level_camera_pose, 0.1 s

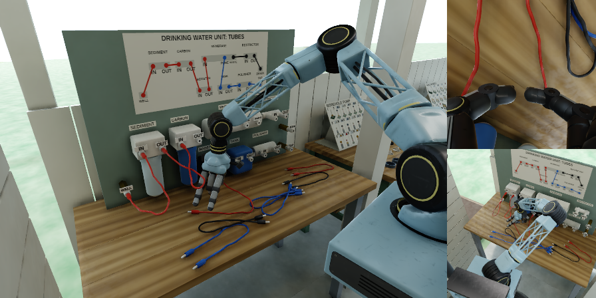R -46 554 871, -9 100 3, -35 -1 -94, 11, tips 0 -20 157, 30 124 158, 0 14 159, -30 120 161. Base. Camera 636, -1 39 92, 100 3 0
R488638468491600503465499406011t500500500i500500500m500500500r500500500 B500500500

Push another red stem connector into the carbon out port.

R485641457492600500487499401014t500500501m500504501r500503497
